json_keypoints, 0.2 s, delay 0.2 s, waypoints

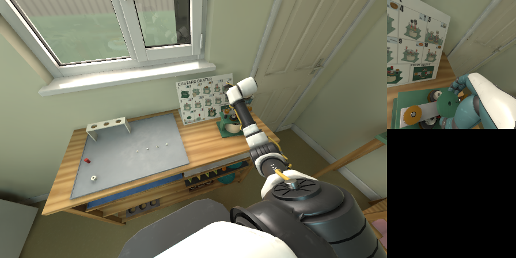R 512 -557 1041, 1 0 -100, 57 -82 1, 51, tips 15 12 124, 24 78 125, 6 78 125, -10 43 56, -22 42 51. Base. Head -25 48. Camera 64 -39 1542, 60 -28 -75, -42 -91 0
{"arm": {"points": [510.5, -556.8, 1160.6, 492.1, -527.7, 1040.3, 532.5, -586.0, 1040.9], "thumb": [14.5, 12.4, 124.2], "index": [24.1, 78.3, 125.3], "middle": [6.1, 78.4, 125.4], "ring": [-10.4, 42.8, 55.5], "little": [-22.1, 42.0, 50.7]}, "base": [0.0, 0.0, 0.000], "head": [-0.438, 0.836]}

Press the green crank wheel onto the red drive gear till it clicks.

{"arm": {"points": [510.5, -556.8, 1150.6, 496.3, -533.7, 1030.3, 528.3, -580.0, 1030.8], "thumb": [15.6, 34.3, 120.4], "index": [22.7, 67.2, 123.4], "middle": [6.1, 69.2, 123.3], "ring": [-10.7, 43.0, 55.1], "little": [-21.7, 42.0, 50.7]}, "base": [0.0, -0.2, -0.001]}
